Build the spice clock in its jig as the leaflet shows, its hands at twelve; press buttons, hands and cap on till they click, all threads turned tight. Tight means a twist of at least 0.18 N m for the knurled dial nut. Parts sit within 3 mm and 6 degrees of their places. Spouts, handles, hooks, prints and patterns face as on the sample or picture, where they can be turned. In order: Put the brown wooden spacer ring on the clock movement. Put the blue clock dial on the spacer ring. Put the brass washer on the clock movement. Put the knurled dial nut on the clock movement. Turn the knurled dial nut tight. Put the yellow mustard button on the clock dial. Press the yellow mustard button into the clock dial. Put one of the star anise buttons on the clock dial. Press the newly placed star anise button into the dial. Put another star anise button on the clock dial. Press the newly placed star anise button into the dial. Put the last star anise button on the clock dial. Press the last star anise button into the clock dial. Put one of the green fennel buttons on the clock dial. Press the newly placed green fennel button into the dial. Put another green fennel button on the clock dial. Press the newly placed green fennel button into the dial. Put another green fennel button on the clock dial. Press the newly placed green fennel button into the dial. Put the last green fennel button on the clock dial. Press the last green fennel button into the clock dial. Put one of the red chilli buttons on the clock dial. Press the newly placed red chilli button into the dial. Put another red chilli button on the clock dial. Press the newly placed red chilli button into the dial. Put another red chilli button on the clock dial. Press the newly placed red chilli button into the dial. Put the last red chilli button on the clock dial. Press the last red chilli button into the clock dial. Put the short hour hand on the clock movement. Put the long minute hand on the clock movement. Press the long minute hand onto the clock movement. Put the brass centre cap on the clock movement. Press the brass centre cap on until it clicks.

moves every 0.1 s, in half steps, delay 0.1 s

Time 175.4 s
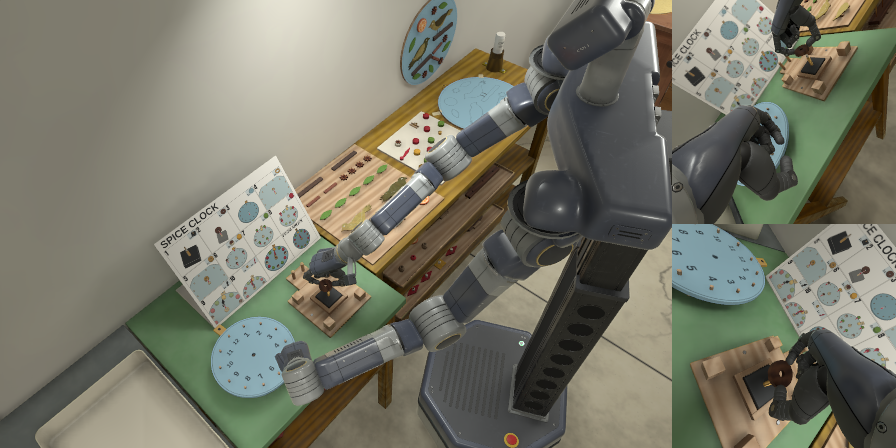C552 R470804443500600500401500516019t516523607i517570608m506545563r490542556l478542551e554738493 L459796378500600500531500405009t517470606i518436608m506456574r490460566l479461559e534747380

hold
R503500503
R503500506
hold
hold
hold
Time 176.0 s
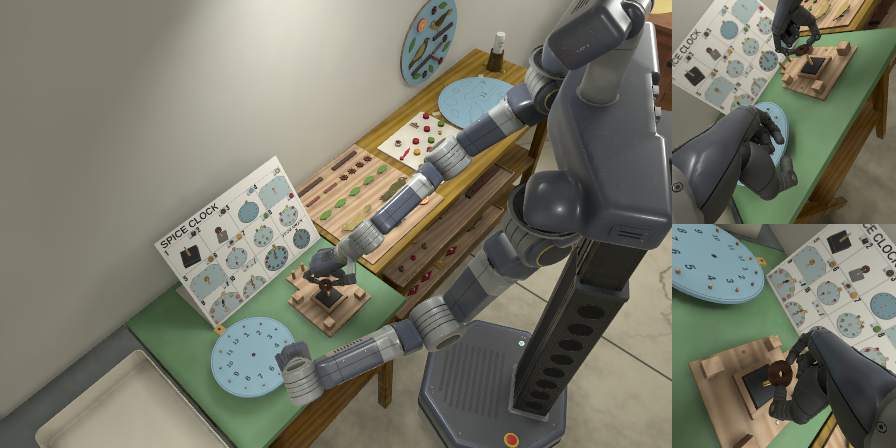C552 R470805444500600500401500516019t516523607i517570608m506545563r490542556l478542551e554738493 L459796378500600500532500405009t517470606i518436608m506456574r490460566l479461559e534747380

R504498504510500490500
R507498507516500480500
R504496504512500484500
R503500503
R503510503
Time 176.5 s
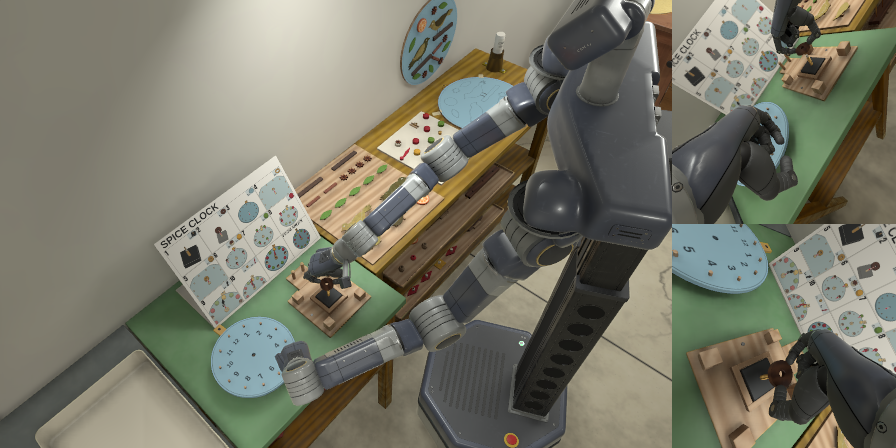C552 R471804445510599508402509516019t516523607i517570608m506545563r490542556l478542551e550735489 L459796378500600500531500405009t517470606i518436608m506456574r490460566l479461559e534747380

R504520501
R504522501
R503522503
R501518501
R503514500
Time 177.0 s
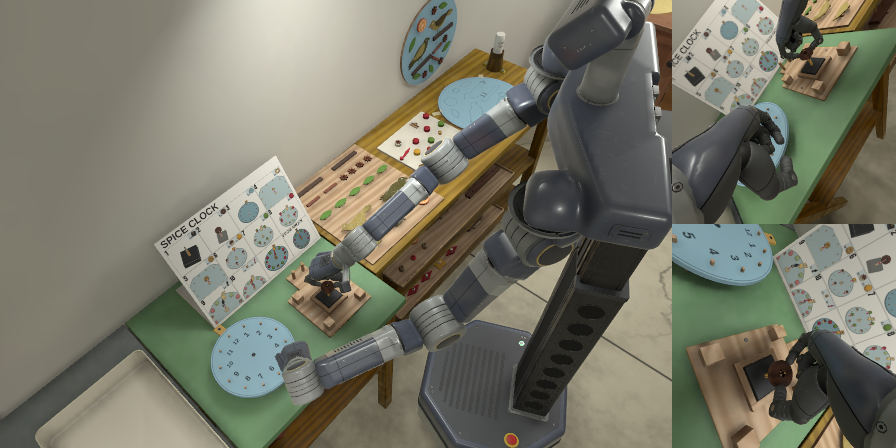C552 R471810445511599508402509516019t516523607i517570608m506545563r490542556l478542551e550735487 L459796378500600500531500405009t517470606i518436608m506456574r490460566l479461559e534747381

R504514501
R503518503
R501520501
R501518501
R504516501
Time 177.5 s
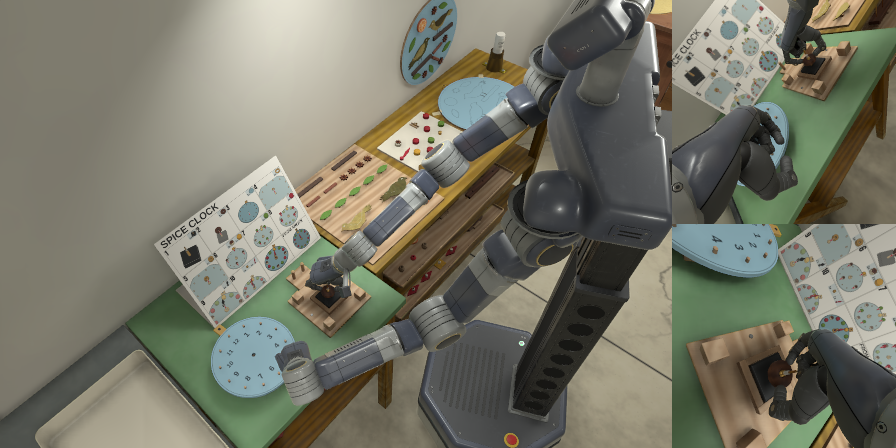C552 R471815445511599508402509516019t516523607i517570608m506545563r490542556l478542551e550734484 L459796378500600500531500405009t517470606i518436608m506456574r490460566l479461559e534747381

R504512501t501505498i501496499r500501500
Rt500502500i500498500r500501500
Rt500499500i500501500r500499500
Rt500497500i500502500r500499500
Rt499496500i499504500
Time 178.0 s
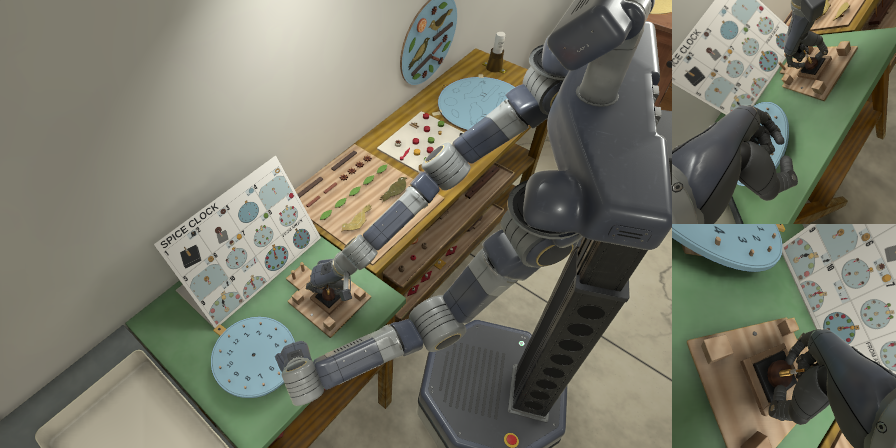C552 R471818445510599508402509516020t517523607i517571608m506545563r490543556l478542551e550734482 L459796378500600500531500405009t517470606i518436608m506456574r490460566l479461559e534747381

Rt499495500i499505500m500500501r500500501l500500501
Rt499496500i499505500m500499505r500500503l500498503
Rm500500506r500499503l501497504
Rt500499500m500500506r500499507l500499504
Rm500500506r500499505l501500503
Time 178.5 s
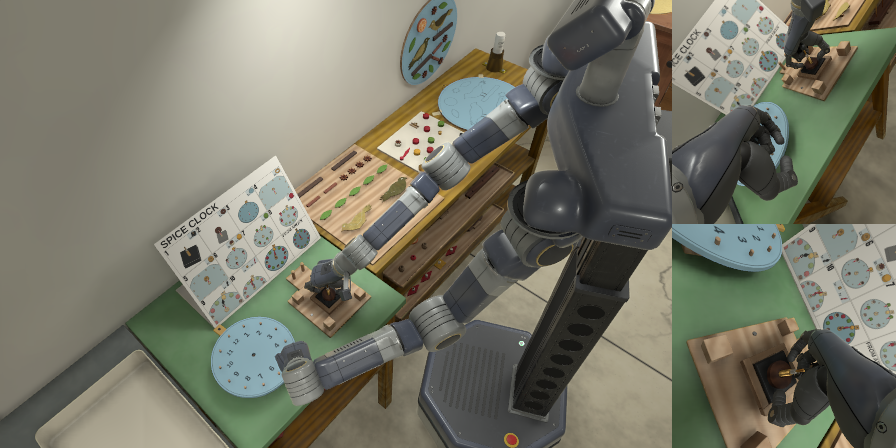C552 R471818445510599508402509516028t516517607i516577608m506544567r490542559l478540553e550734482 L459796378500600500531500405009t517470606i518436608m506456574r490460566l479461559e534747381

Rm500499505l500500502
Rr500500502l500500502
Rm500500502r500500502l500500502
Rr500500502
Rl501500502
hold
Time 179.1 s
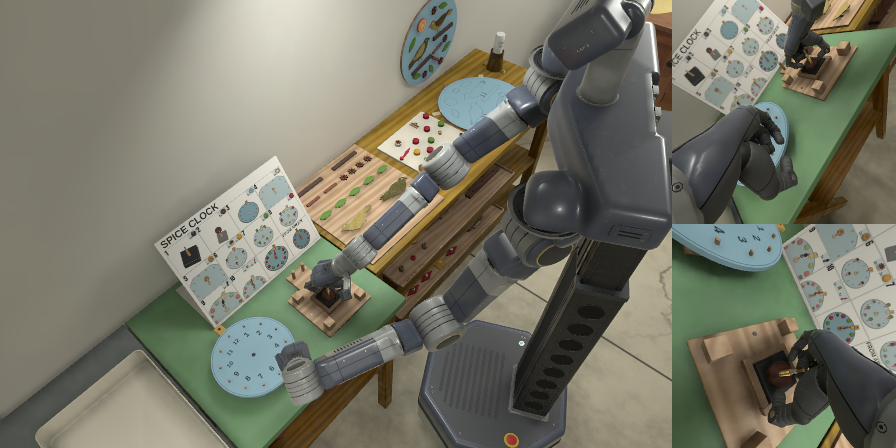C552 R471818445511599508402509516029t516517607i516577608m506544574r490541566l479540559e550734482 L459796378500600500531500405009t517470606i518436608m506456574r490460566l479461559e534747380

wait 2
R503470500 L503472503
R504444501 L501444501
R504436504l500499500 L501422501
R504438504 L504410501
R501438501e491490522 L504406501
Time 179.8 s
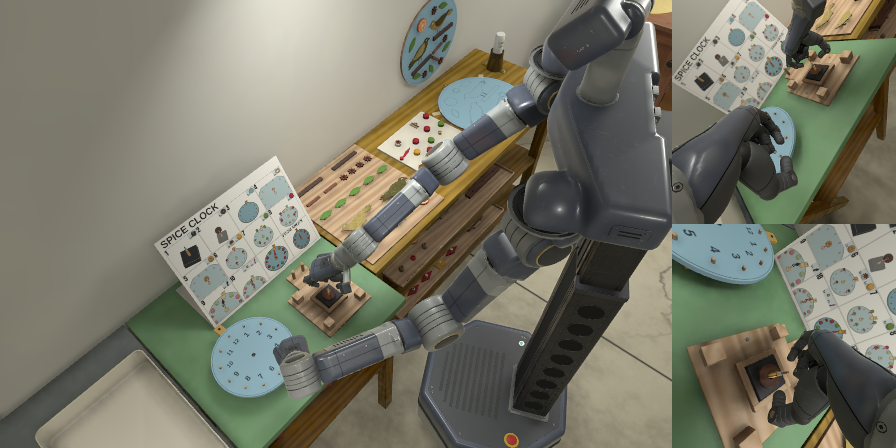C552 R471809445510599508402509516029t516517607i516577608m506544574r490540566l479539559e551735487 L458786378500600500532500405009t517470606i518436608m506456574r490460566l479461559e533746381

R501438501e488488519 L501410501
R501424501e489488517 L501426501
R503410500e488484516 L503446503
R503406503 L503470503
R503410503
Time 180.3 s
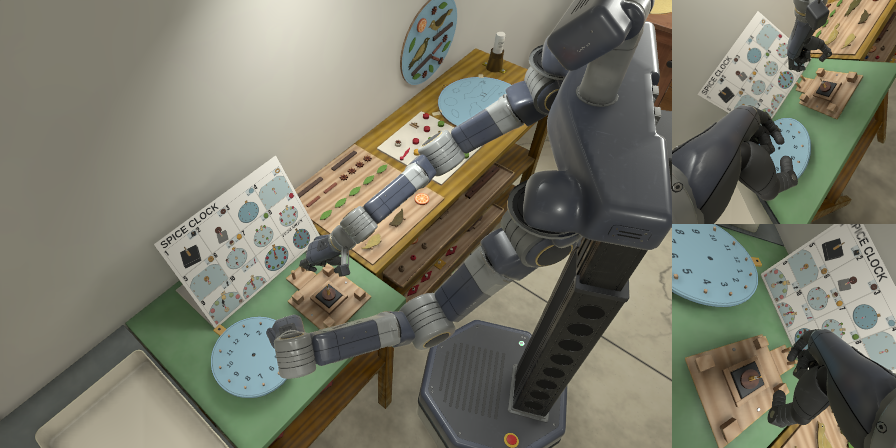C552 R471789445510599508402509516029t516517607i516577608m506544574r490540566l479539559e549733493 L459764378500600500532500405009t517470606i518436608m506456574r490460566l479461559e527742380

R501426501
R503448500 L503500500
R504472501
R503490503
hold
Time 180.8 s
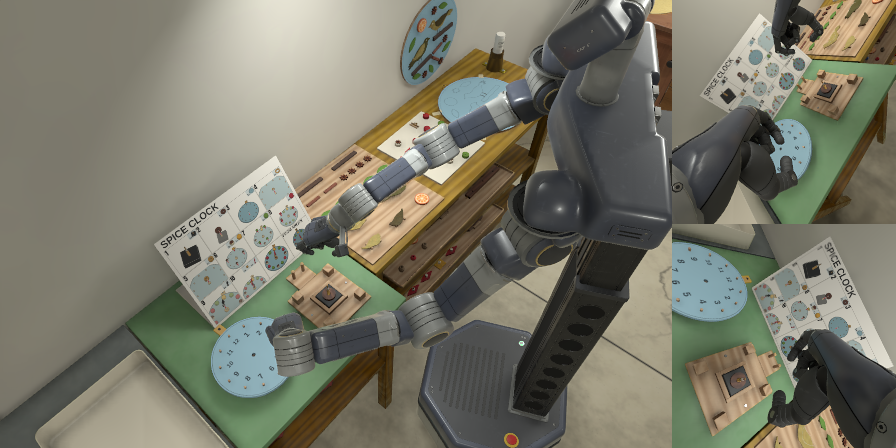C552 R471772445510599508402509516029t516517607i516577608m506544574r490540566l479539559e546729495 L459763378500600500531500405009t517470606i518436608m506456574r490460566l479461559e527742380

hold
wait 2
L503498503
L504496504
hold
L503498503
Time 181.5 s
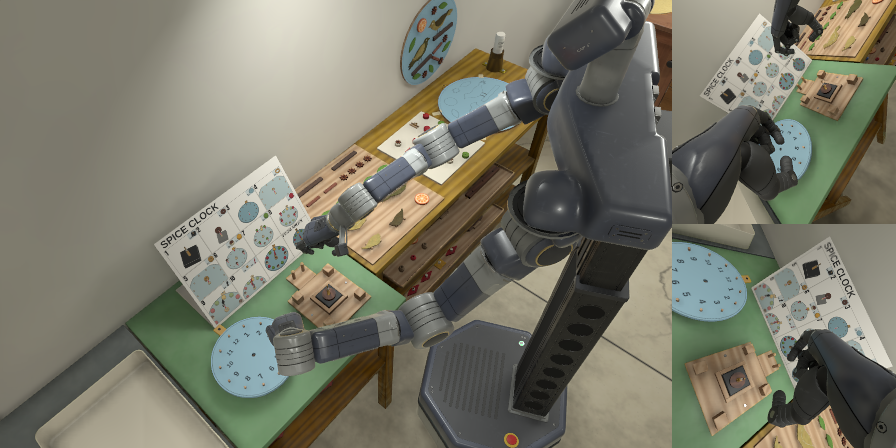C552 R471772445511599508402509516029t516517607i516577608m506544574r490540566l479539559e546729495 L459763378500600500531500405009t517470606i518436608m506456574r490460566l479461559e527742380

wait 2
B500502499
B501508496
B503516491
B504524486
B505532481
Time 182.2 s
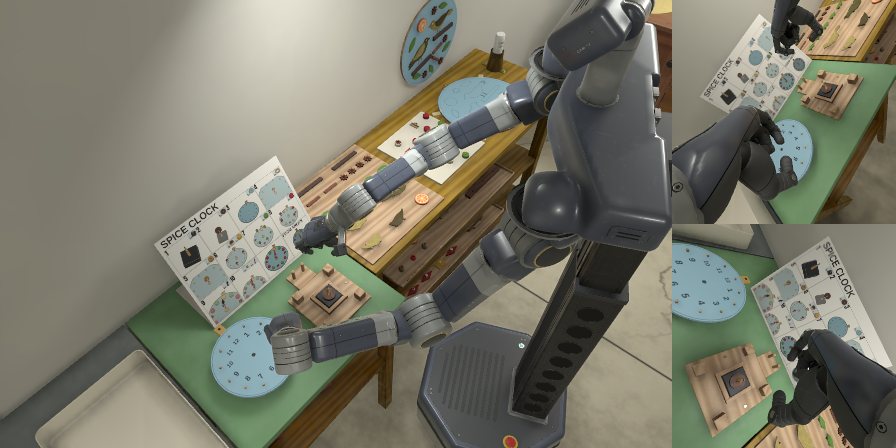C552 R470771445510599507402509518029t516517607i516577608m506544574r490540566l479539559e545729492 L457763378500600500530500405009t517470606i518436608m506456574r490460566l479461559e525742378

B506540477
B507546474
B508550471
B509554469
L501498501 B510557467
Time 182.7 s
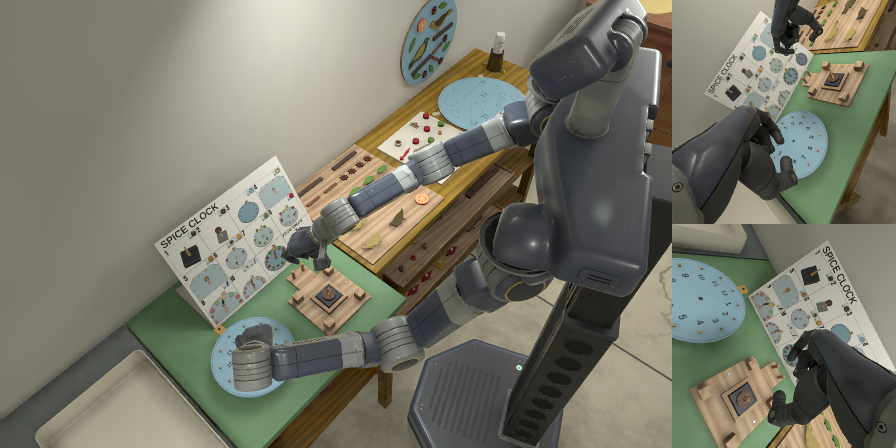C552 R461772436511599507404509526029t516517607i516577608m506544574r490540566l479539559e540729478 L441763371500600500521500402009t517470606i518436608m506456574r490460566l479461559e509742365

B510558466
B510559466
B510559467
B510557467
B509553469
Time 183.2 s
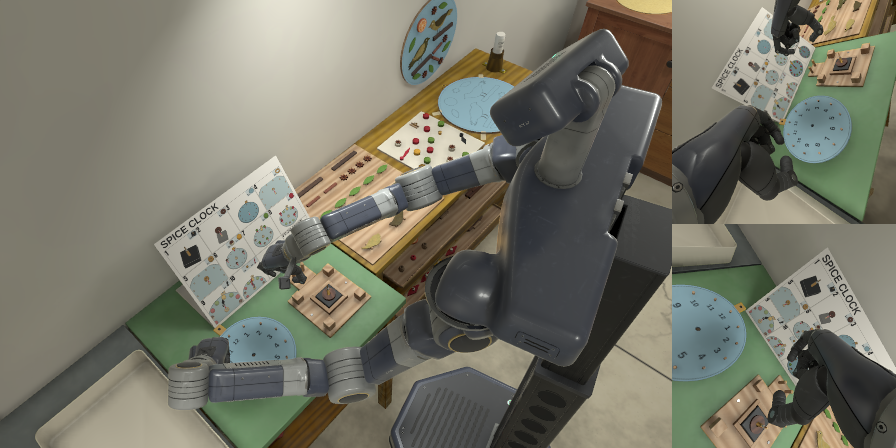C552 R446772427512599505408509539029t516517607i516577608m506544574r490540566l479539559e530729458 L418763365500600500509500400009t517470606i518436608m506456574r490460566l479461559e485742350

B508549472
B507544475
B506537478
B505530482
B503523486
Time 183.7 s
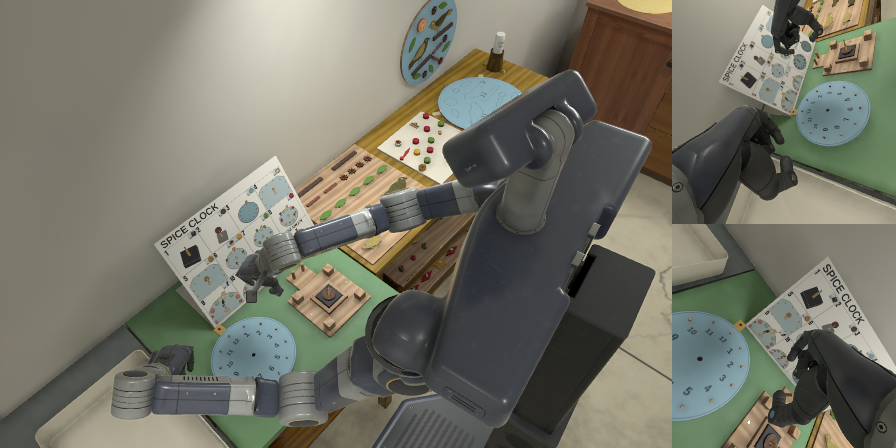C552 R433772421513599504413509548029t516517607i516577608m506544574r490540566l479539559e521729443 L399763362500600500498500400009t517470606i518436608m506456574r490460566l479461559e465742341

B502515491
B501507496
hold
hold
hold
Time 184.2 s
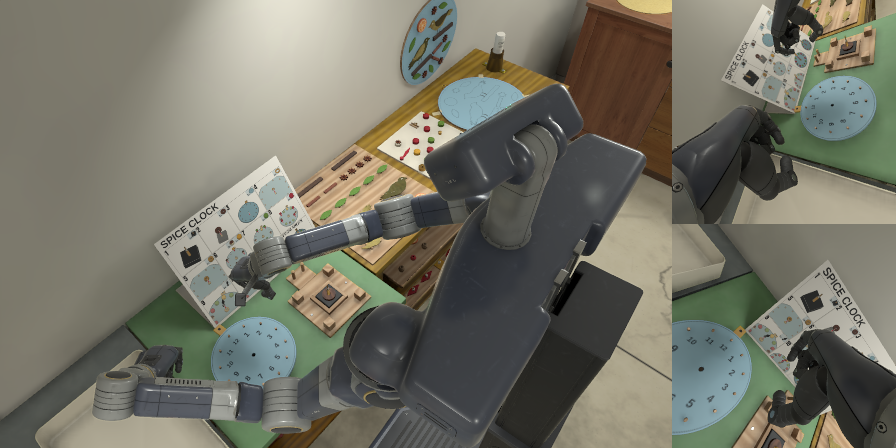C552 R430772419513599504414509551029t516517607i516577608m506544574r490540566l479539559e518729439 L394763362500600500495500400009t517470606i518436608m506456574r490460566l479461559e459742338

hold
hold
R501502499 L501502499
R504508501e500510500 L504508501e499510501
R506522503e500524500 L506520503e499522501
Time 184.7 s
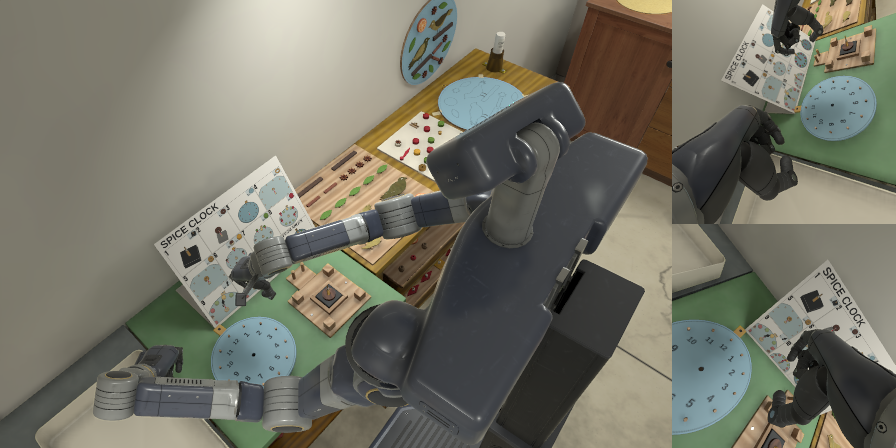C552 R430772419513599504414509551029t516517607i516577608m506544574r490540566l479539559e518729439 L394763361500600500495500400009t517470606i518436608m506456574r490460566l479461559e459742338

R506534503e499534499 L504534501e497534500
R501544501e499540499 L503544500e500540500
R503552500e500542497 L503550500e501544499
R503546500e499540499 L503544500e500540500
R503538500e499538499 L503538500e499538501
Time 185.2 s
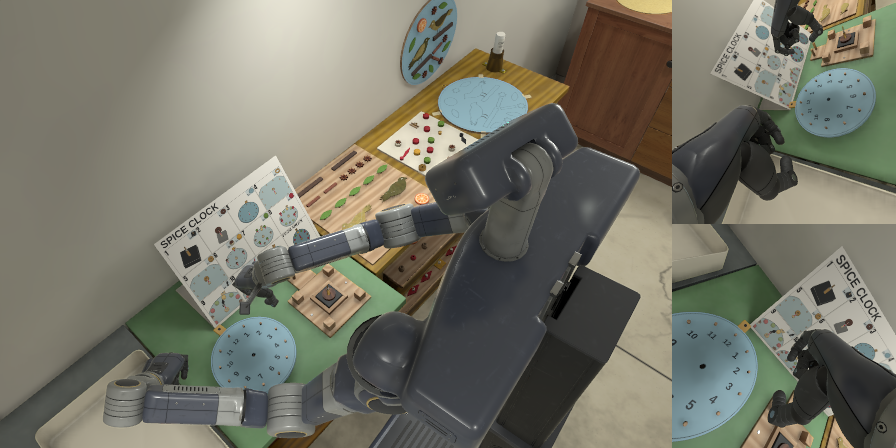C552 R430783419513599504414509551029t516517607i516577608m506544574r490540566l479539559e518739438 L394774362500600500495500400009t517470606i518436608m506456574r490460566l479461559e459752338

R503536500e499538499 L504536501e497538500
R504538501e499540499 L504536501e497538500
R504538501e499538499 L503536500e497538500
R503536500e497536500 L503536500e497538500
R503536500e497538500 L503538500e497538500
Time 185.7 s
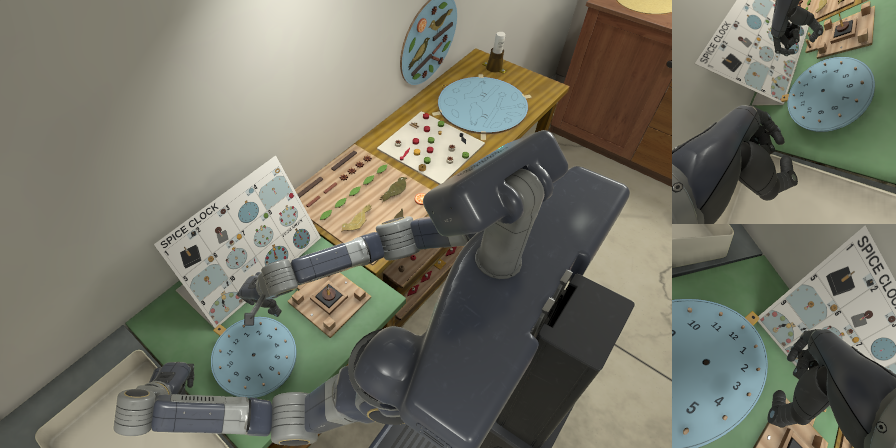C552 R430794420513599504414509551029t516517607i516577608m506544574r490540566l479539559e518750438 L395785362500600500495500400009t517470606i518436608m506456574r490460566l479461559e459763338

R503538500e499540499 L503538500e499538501
R503538500e499538499 L503538500e499538501
R503534500e497536500 L504534501e497536500
R503524500e496534502 L504524501e493534502
R504512501e496520502 L503510500e493520502
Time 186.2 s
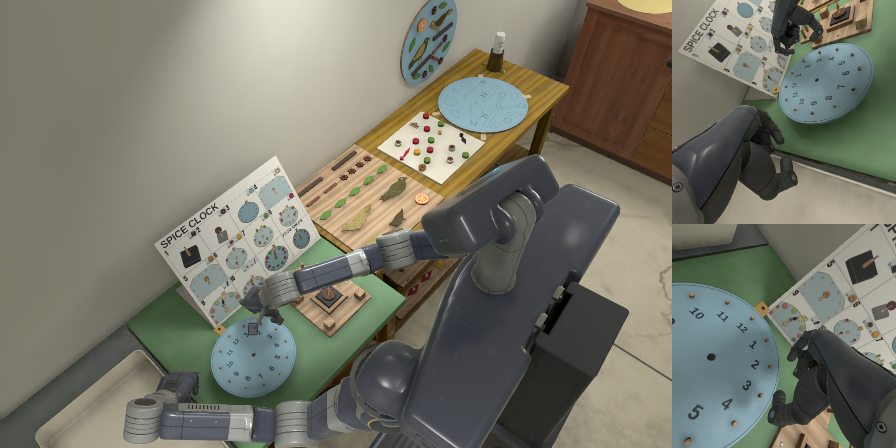C552 R430805419513599504414509551029t516517607i516577608m506544574r490540566l479539559e518761438 L395796362500600500495500400009t517470606i518436608m506456574r490460566l479461559e459774338

hold
hold
hold
hold
R527494514t500501500i500498500 L504504528500506503500t500502500i500498500
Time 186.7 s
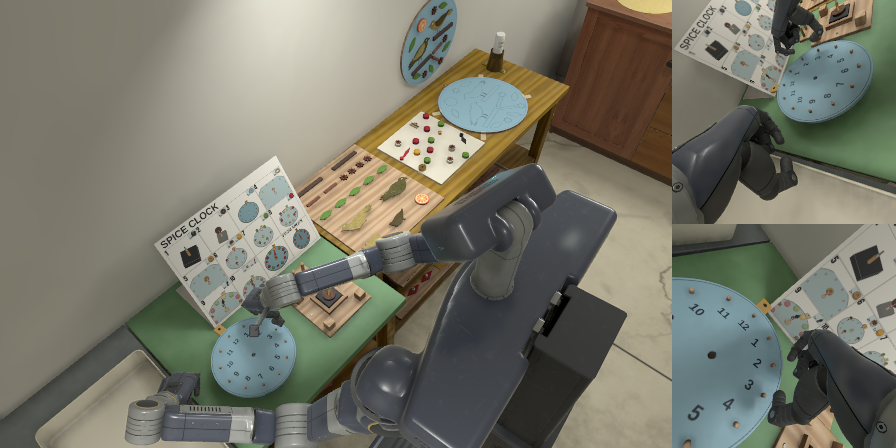C552 R431806420513599504414509551029t516517607i516577608m506544574r490540566l479539559e518764439 L395798362500600500495500400009t517470606i518436608m506456574r490460566l479461559e459776338

R556488530500502503500t501506500i500495500 L505506559500514506500t499508501i499492500
R580484544497504506500 L509508582500524508500
R591480549497504506500i501495500 L509508593502530510500t499505500
R594480552499502507500i501495500 L511510597503534511500
R594480552499502507500i501495500e590540523 L509510596505534513500
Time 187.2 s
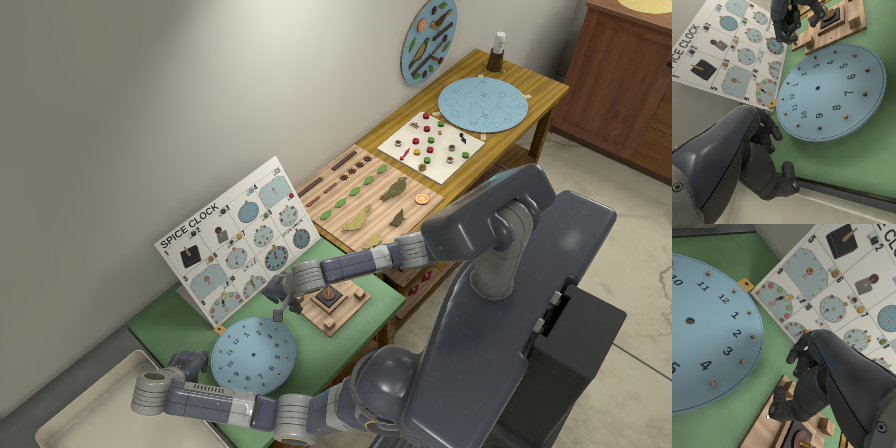C552 R446803428509600502415506552021t516522607i517572608m506544574r490540566l479539559e532772446 L395800378495600501479500402020t517477607i517429608m506456574r490460566l479461559e459775343

R595480550497504506500t500496500i501495500 L509510593505534513500
R597480551499504504500i500495500 L509510593505534513500
R597480551499502504500i500495500 L508512595506532511500
R591482549499502504500i501495500 L508512589506530508500
R575486540499502504500i501495500e567522472 L507514572505522507500
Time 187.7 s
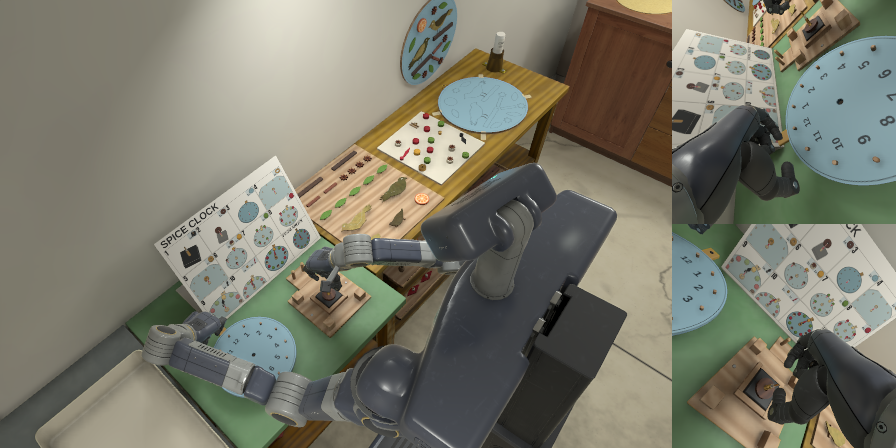C552 R471797442502600500416501555020t517519607i518564608m506544574r490540566l479539559e558784446 L397803405486599509448500414020t516478606i517428608m506456574r490460566l479461559e456770353

R555490529i501495500e544514478 L505514551504512504500
R530494514i500495500e519506488 L502508524
Ri500495500e504500498 L502502504501502501500
Ri500495500
Ri501495500 L501498499
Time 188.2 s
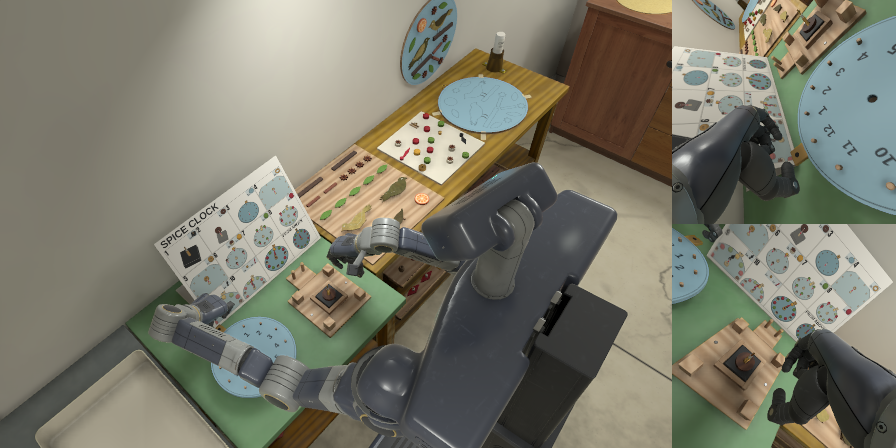C552 R483794448500600500417500555016t517519607i519557608m506544574r490540566l479539559e569788440 L398806417484598513439500421020t516478606i517428608m506456574r490460566l479461559e453765358

Rt500502499i500498499
Rt500506499i500497498m500500498r500500498l500501499
Ri500498500m499500500r500500501l500500501
Rt501505500m500500501r500500501l500500501
R500502500t501505500m500500501
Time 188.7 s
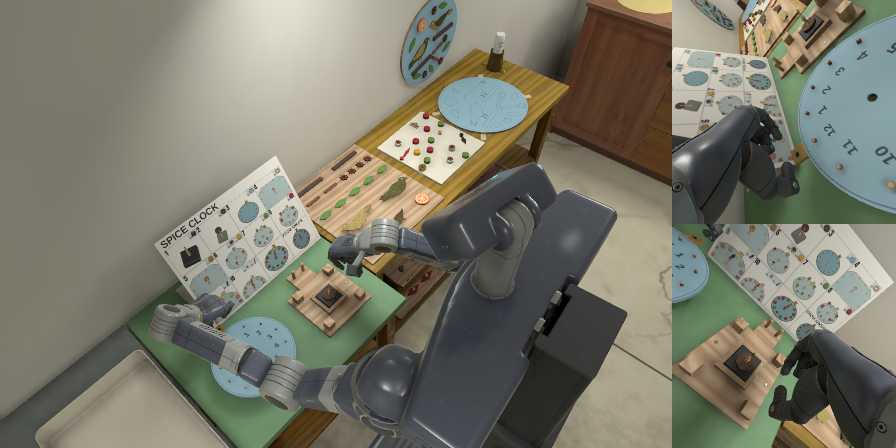C552 R483795448500600500417500555009t516524606i519552607m506544573r490540565l478539559e569788441 L398806417484598513439500421020t516478606i517428608m506456574r490460566l479461559e453765358

hold
R503500500t500505500
Rt500505500
Rt500505500
Rt500505500 L501508499
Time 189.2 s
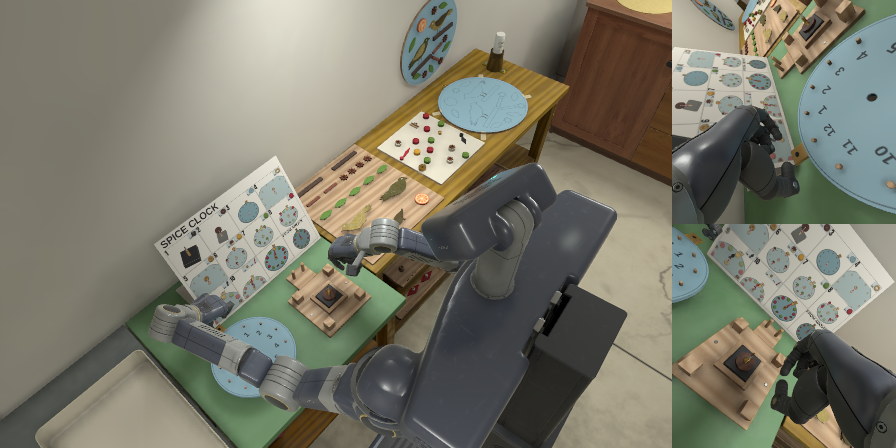C552 R483795449500600500417500555001t517531606i519551608m506544574r490540566l478539560e569788440 L398806417484598513439500421020t516478606i517428608m506456574r490460566l479461559e453765358

Rt500505500 L501522496500498500500
Rt500505500 L501530496
Rt500505500 L501528499
Rt500505500 L501522499
Rt500505500 L501512499
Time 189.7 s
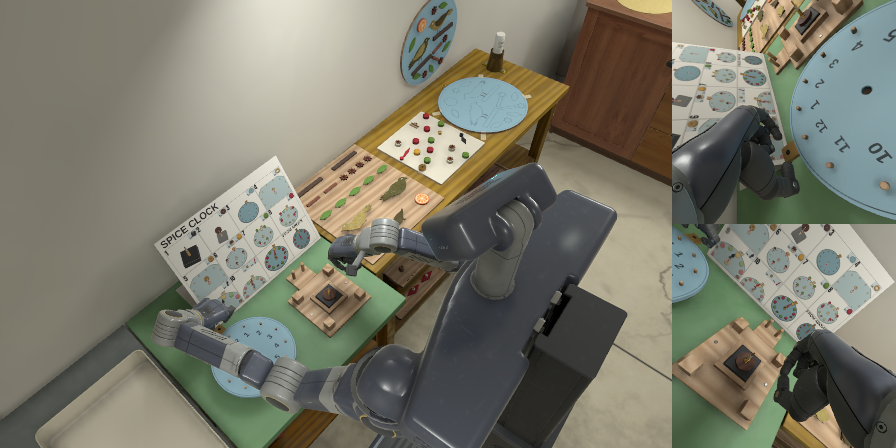C552 R483795449500600500417500555000t517538607i519551608m506544574r490540566l478539560e569788440 L397812417484598513439500421020t516478606i517428608m506456574r490460566l479461559e454766357

Rt501502498i501497498m500500499r500500499l501500499 L504504498
Rt501502498m500500497r500500497l501500497 L504500498
hold
Rm500500497r500500497l500500498 Lt501496500i501504500
Rm500500497r500500497l500501498 Lt501488500i501512500
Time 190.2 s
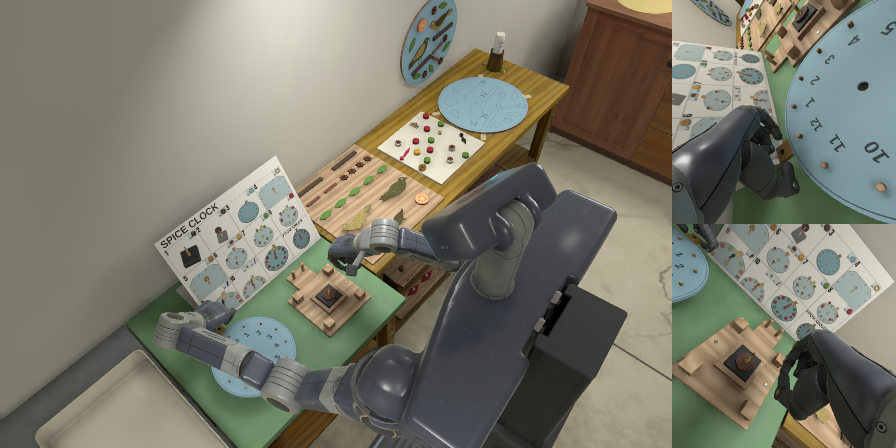C552 R483795449500600500417500555000t518540606i520551608m506544572r490540564l479539557e569788440 L397814417484598513439500421020t516478606i517428608m506456574r490460566l479461559e454766357

Rr500501498 Li501512500
Li500505500
Rt500502499m500500499r500501499l500500499 Lt500503499i501502498
L501500499t500499496i501507495m500500498r500500497l500500498
Rt500501499 Lt501494496i502511494m500500497
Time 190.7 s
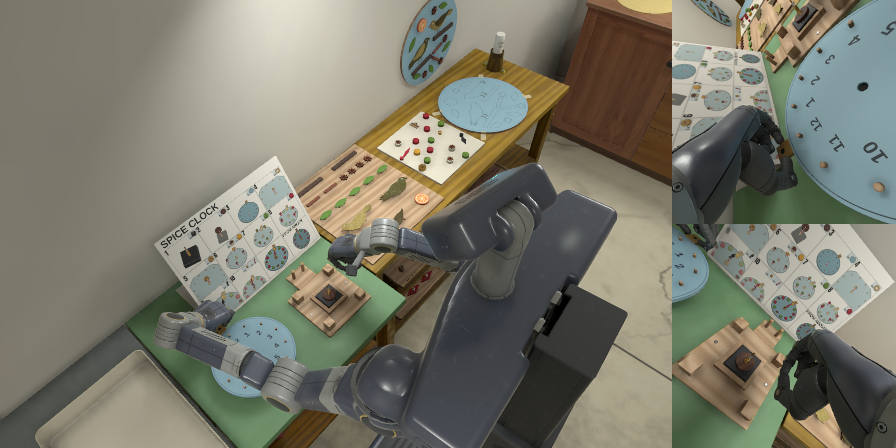C552 R483795449500600500417500555000t518540606i520551608m506544569r490541561l479540555e569788440 L397814417484598513439500421010t517471607i517435609m506456574r490460566l479461559e454766357

Ri500498499 Lt501491496m500500497r500500497l501500497
Lt501489496i502512495m500500497r500500497
L500498494500494500500t501489495m500500497r500500497l501499498
L495496487500488500500m500500497r500500497l501499498
L491498481500480500500m500500497r500500497l500500498
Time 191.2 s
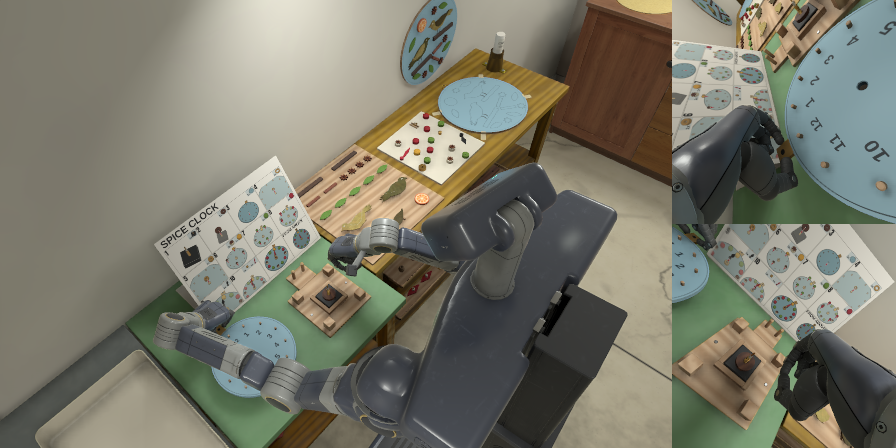C552 R483795449500600500417500555000t517539606i519551608m506544568r490542561l479540555e569788440 L397814416483598512441500420010t517471607i518437608m506456569r490460562l479461556e454767357

L486498476500474500500m500500497l500500498
L486498474500472500500m500500497r500499497l500500498
L489498474501472501500
L490498472500474503500m500499498l500499498
L492498471499474501500
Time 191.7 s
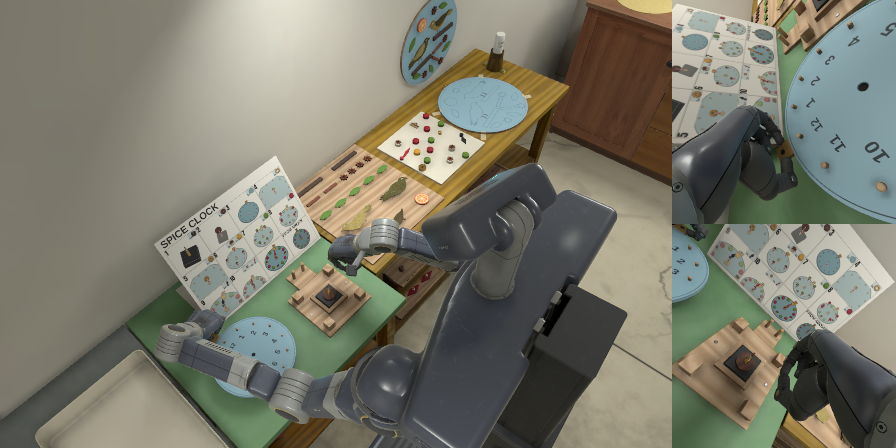C552 R483795449500600500417500555000t517539606i519551608m506544568r490542561l479540555e569788440 L393813410481598508461500408010t517471607i518437608m506456565r491459558l479460553e458772353

L495498470500472500500m500499498r499499499
L495498470500472500500
L496498472500472500500
L497498470500474500500r500498499l500499500
L500500476500480500500
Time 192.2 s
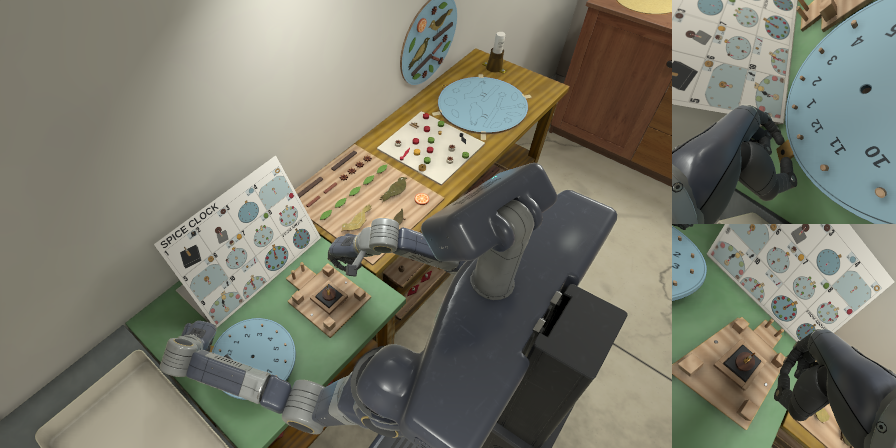C552 R483795449500600500417500555000t517539606i519551608m506544568r490542561l479540555e569788440 L391813402479598503486500401010t516471607i518437608m506455563r490458556l478459551e464778349

L499500483500484500500t502492496i502510495r500499500
L502500491t501497499i501504499r500501500l500501500
L503500497t500501500i500499500
Lt499502500i499498500r500501500
Lt499504501i499496500
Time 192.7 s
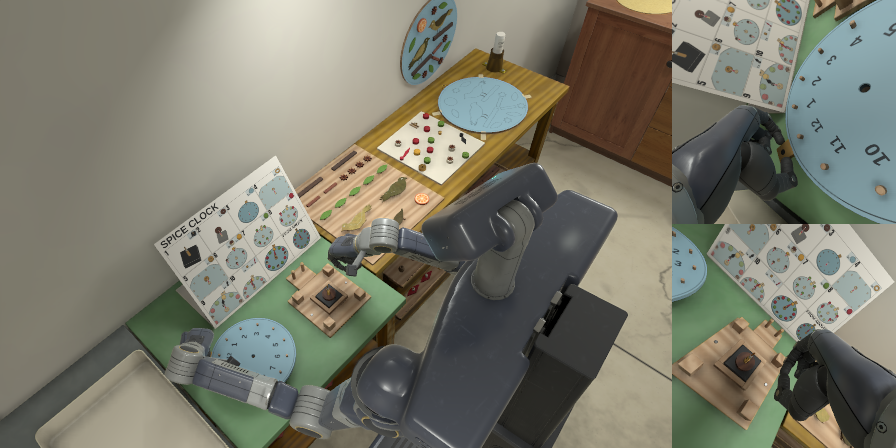C552 R483795449500600500417500555000t517539606i519551608m506544568r490542561l479540555e569788440 L391814398479598501497500400011t517471607i518437608m506455562r490458556l478459551e467781348

Lt499505501i499495500
Lt500506500i499493500m500501505r500502503l500500503
Lt500503499i499495499m500501506r500501506l501501503
Li500498499m500500506r500501505l501501506
Lm500500506
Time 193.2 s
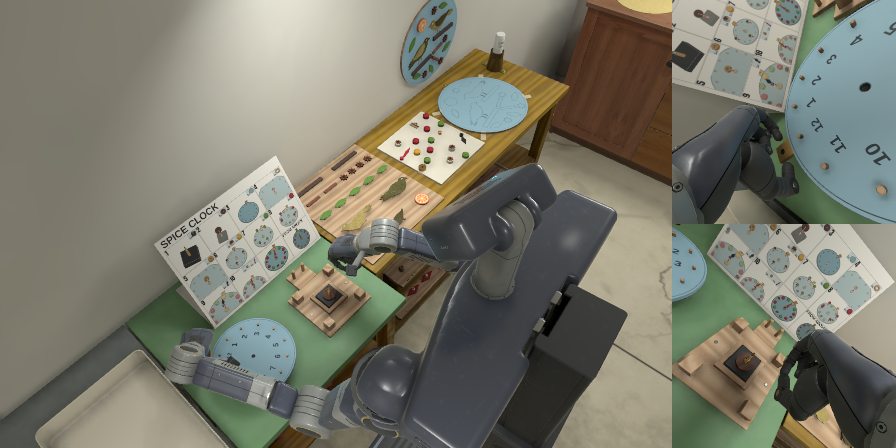C552 R483795449500600500417500555000t517539606i519551608m506544568r490542561l479540555e569788440 L391814398479598501497500400021t516478607i517429608m506456567r490460559l478460553e467781348

R497500497 Lm500500505r500500502l500501504
R478500491499498501500 L501490499t501500499m500501504r500500502l500500502
R455502483496492504500i500499499 L501480499r500500502
R433510476492484506500 L500474500m500500501r500500502l501500501
R418518471488478508500 L504472498500496500500t500496500i500504500r500500502
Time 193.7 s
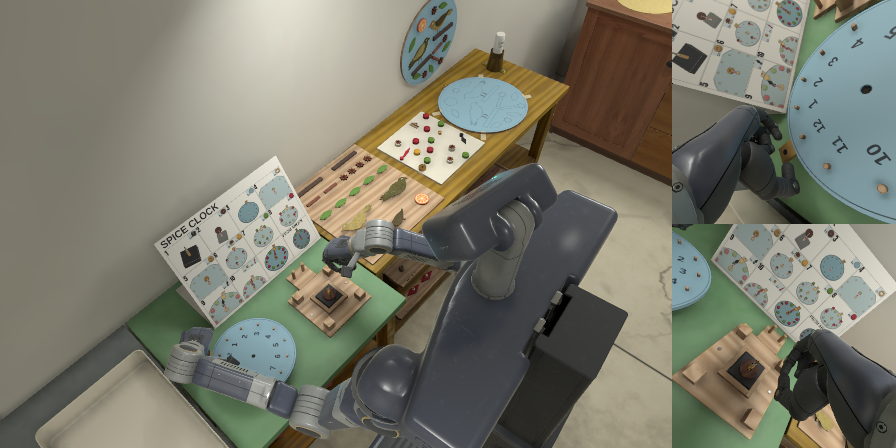C552 R478795447499600498415500553000t517539606i519551608m506544568r490542561l479540555e566786443 L391812398479598501497500400021t517478606i517428608m506457574r490460564l478461559e467780348

R412522468485474508500 L516478485500486497500i500505500
R411522470483474509500 L527484473500476492500t500496500i500505500
R411522470483474509500e450470527 L527490471501470487500t501497500i501505500
R410524468482472508500 L523496475501466487500i501505500
R408524470483472506500 L520498478504466487500t500498500i500505500
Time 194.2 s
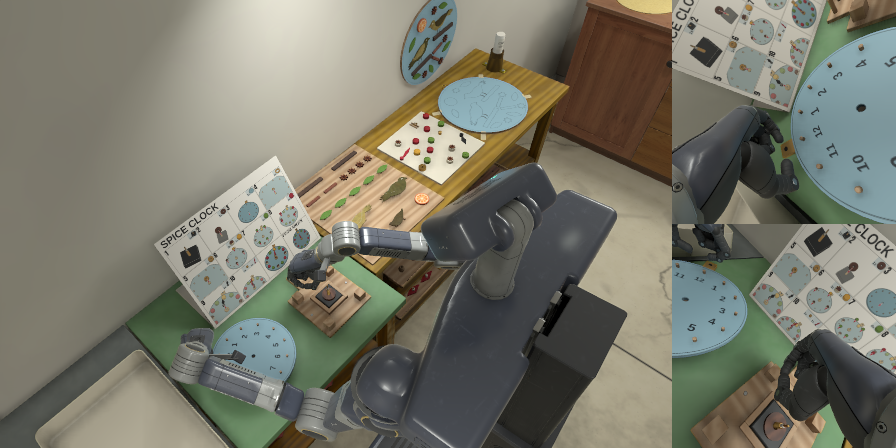C552 R453801438495599484405501532000t517540606i519551608m506544568r490542561l479540555e553780451 L395807393485599498513500401013t517474606i517434608m506456574r490460566l479461559e471783347

R408524470483474506500 L520498478504466487500t500497500i500505500
R410524471483476506500 L522498477504464487500t500497500i500505500
R417524472485478505500 L522498477505464488500t500496500i501505500
R434522477489484503500 L522498477507466490500t500496500i501505500
R455518483494490503500 L523498475507466490500t500496500i501505500
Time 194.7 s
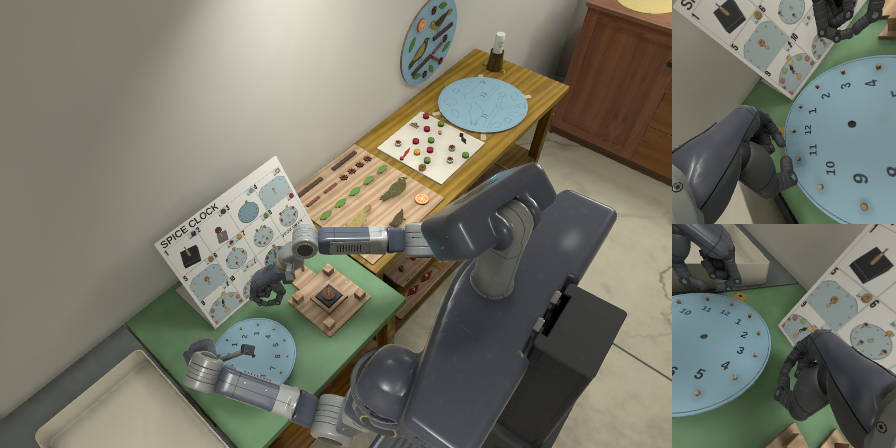C552 R428808429498594467400501508000t517540606i519551608m506544568r490542561l479540555e533769452 L401807387498600499546500411005t517469606i518442608m506456574r490460566l479461559e479787345

R480510492497496503500 L525498476507466490500t500496500i500505500
L523498478507466490500t500497500i500504500
R503500500 L522500477508464491500t500497500
L523500475508464491500t500497500
L523500475510466493500t500496500
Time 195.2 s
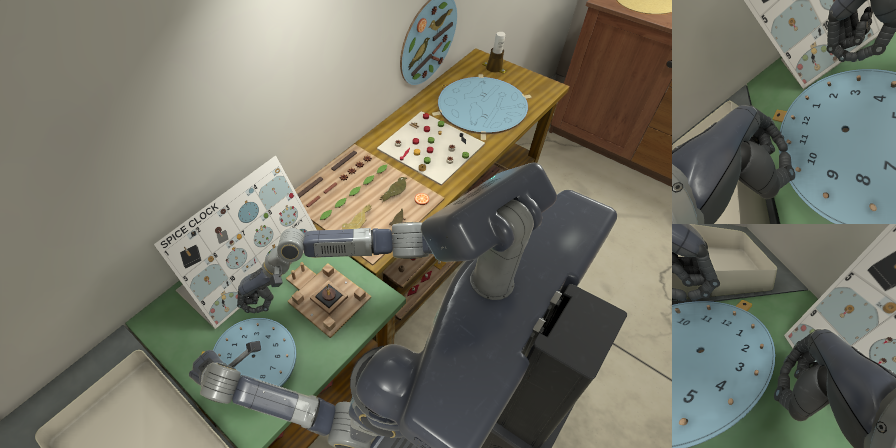C552 R422811427498593464400500504000t517540606i519551608m506544568r490542561l479540555e527766449 L407807381506600507573500431000t517464606i519448608m506456574r490460566l479461559e488790342

L523498475511466494500t500496500
L525500476511466494500t500495500
L525500476511466494500t500499499i500502499
L523500475511466494500t501498498i501504498m500500498r500500498l500500498
L523502475513464495500m500500497r500500497l500500497
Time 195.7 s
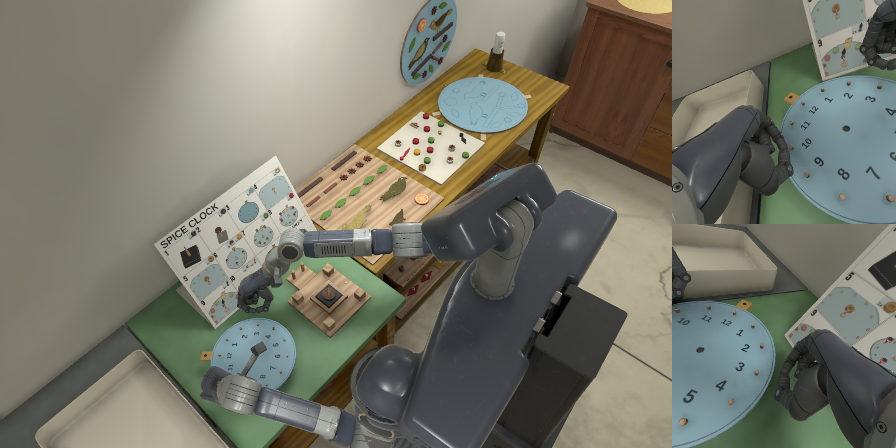C552 R422811427498593464400500504000t517540606i519551608m506544568r490542561l479540555e527766449 L413807374508598520591501459000t517460607i519448609m506456574r490460566l479461559e499793337

L526504475513464495500m500500497
R503498500 L526506475513466498500t500498499m500500497r500499498l500500498
L523516478511470500500m500500497r500499498l500499498
L522524479510474498500
L514516488506484500500
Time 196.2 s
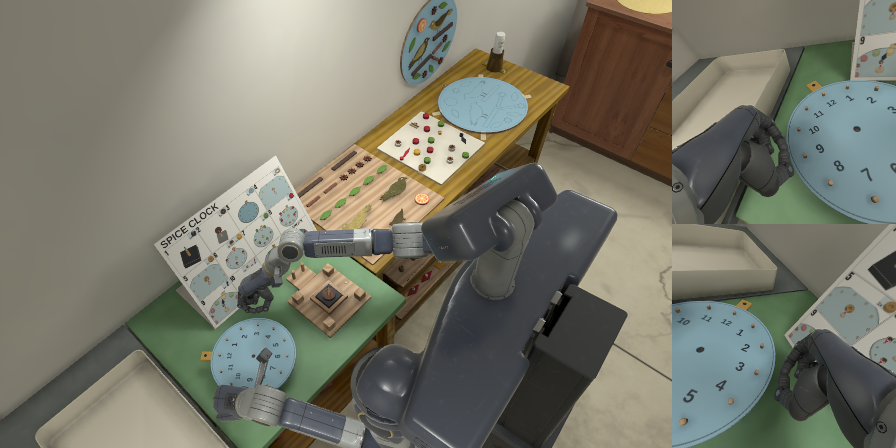C552 R422811427498593464400500504000t517540606i519551608m506544568r490542561l479540555e527766449 L419809368503594533600500490000t518460606i520449608m507456569r490459562l479460556e512793328

Ri500498499 Li500502499
Lt500498499
hold
hold
Li500501499
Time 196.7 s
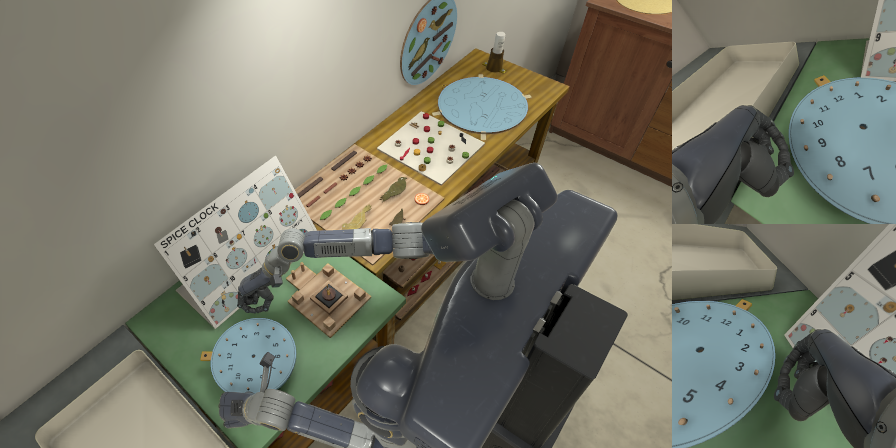C552 R422811427498593464400500504000t517540606i519551608m506544568r490542561l479540555e527766449 L420811367501593536600500497000t517461606i519449608m507456568r490459561l479460555e516792326

Lt500499499
R503498500
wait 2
R503512497 L501514496
R504526493499498499500 L501528493500502500500
R503534494 L503532494i501502499
R503532497 L501532499
R504528496 L502528504t500498499
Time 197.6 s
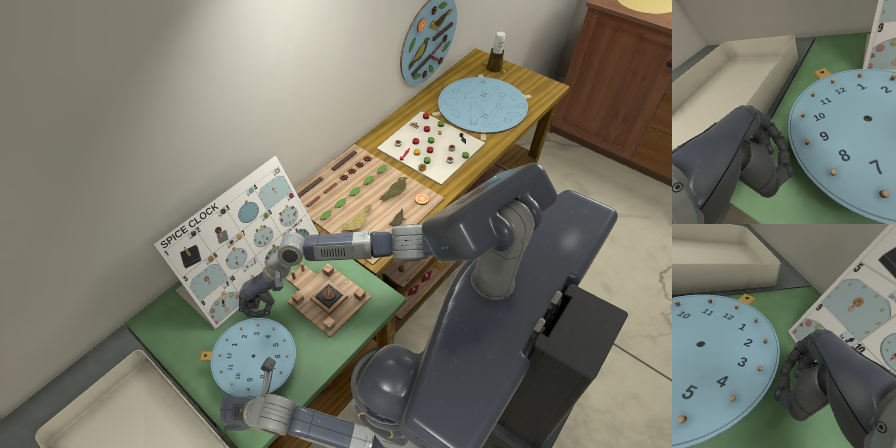C552 R422816426499593464400500503000t517540606i519551608m506544568r490542561l479540555e526767448 L420816366501593536600500497000t517461606i519449608m507456568r490459561l479460555e518792325

R502520491 L503520508
R501510487 L505510513
R501502484 L503504517
R502498486 L502500515
R502496489 L500496511
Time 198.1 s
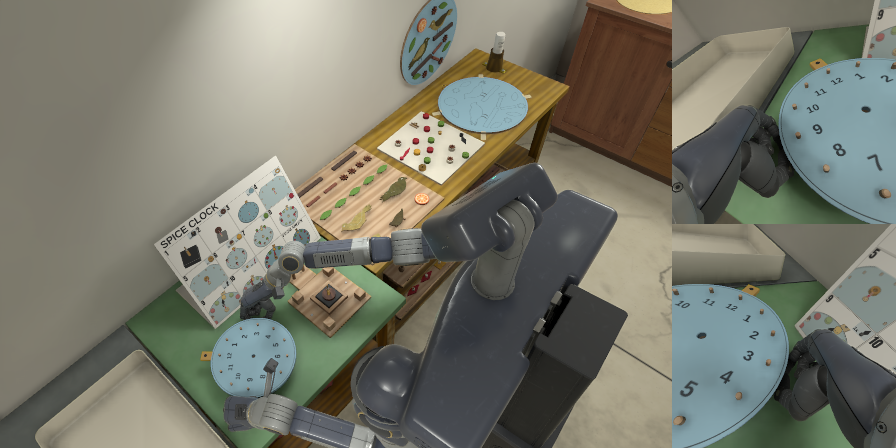C552 R422821424499593464400500503000t517540606i519551608m506544568r490542561l479540555e526768445 L420821368501593536600500497000t517461606i520449608m507456568r490459561l479460555e519792324

R502488491 L502486507
R503474497 L503474503
R503456500t501506497i501494497e498488517 L503456500
R504444501t503515491i503486491 L504444501t502488493i502511492
R516434509500504500500t504522484i505480484m500500498r499500498l500501499 L509434511500504500500t504478485i504519484m500500499r499499499l500500499
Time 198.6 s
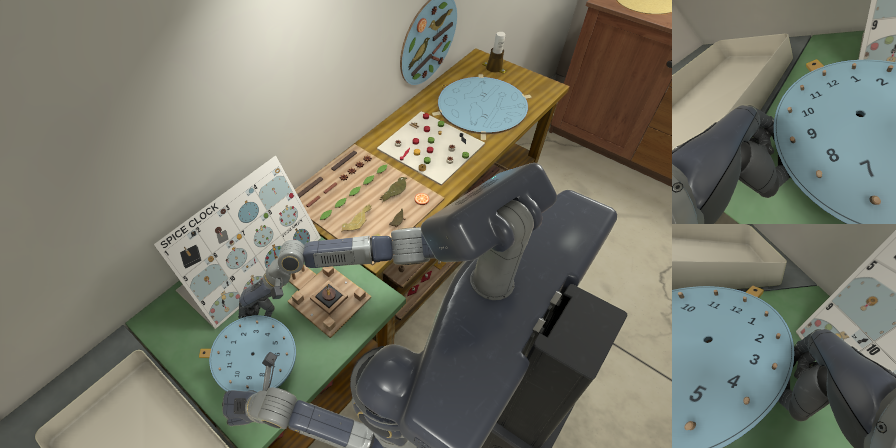C552 R422816422499593464400500503000t517540606i519551608m506544568r490542561l479540555e527768447 L420816370501593536600500497000t517461606i520449608m507456568r490459561l479460555e517792325

R533432523501510499500t504523483i505480483m500500497r499500497l500501498 L516434523500510500500t505476482i505522481m500500497r499499498l500499498
R558452537501518499500t504519487i504484487m500500497 L524452542500518500500t505474480i506522480r500499497
R578476551500524500500t504520486i504483486m500500497r500501497l500501498 L532476557500524500500m500500497l500499498
R588492555500528500500t504521484i504481484m500501498 L535490565500528500500t505476481i505521481m500499498r500499497l500499498
R590498553500528500500t505524482i505479482e586544498 L535496568500530500500t504479485i504518485
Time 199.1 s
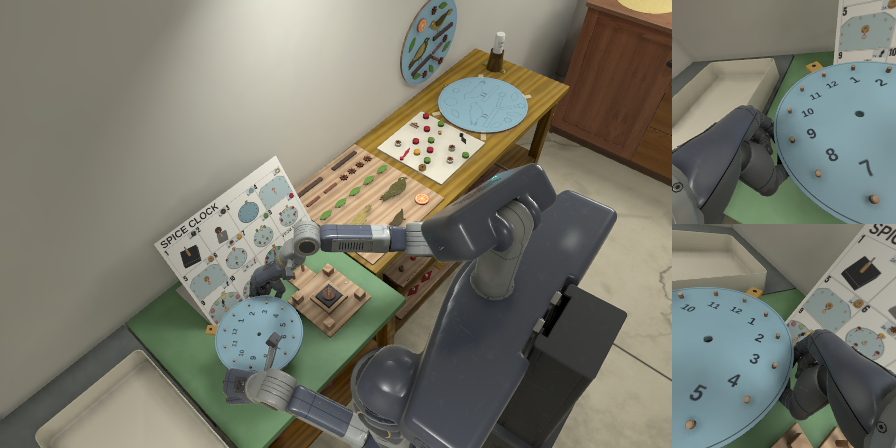C552 R433802430494593465401500516000t517541606i519550607m507544565r490542558l478541553e538772453 L425803379505593535599500485000t517459606i519450607m507456565r490458558l478459553e511793328

R588500552500528500500t505524481i505479481 L534498567500530500500r500500499l501500500
R588500549499528499500t505523482i505480482 L535500568500530500500
R587500548500528497500t504522484i504481484 L537498569501528499500r500500501
R587502548501528499500t505522483i505481483 L538498571501528499500m500500501
R587502545501528499500i505481484m500500501 L537498572500530500500
